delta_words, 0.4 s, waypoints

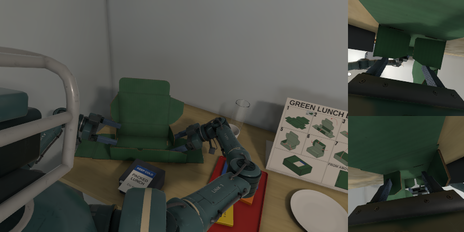R 67 679 728, -80 59 10, -12 0 -99, 80. L -173 642 724, 95 31 3, -3 -1 100, 89. Base. Camera 719, 6 59 80, 100 -9 0

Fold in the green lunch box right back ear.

R left 28 down 3 ccw 6 tipleft 4 open 24 L left 1 down 22 tipleft 2 open 2 B500500500
